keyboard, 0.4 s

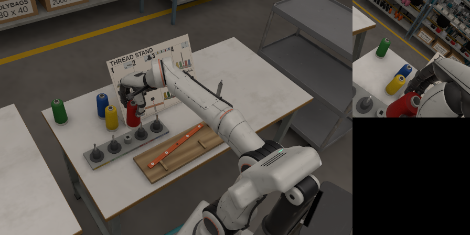R -88 903 852, -2 100 -1, -63 0 78, 41, tips 21 34 176, 33 96 178, 9 96 177, -14 60 80, -31 59 72. Base. Camera 1890, 6 74 67, 100 -8 0

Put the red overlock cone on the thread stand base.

> d27 w45 e3 x15
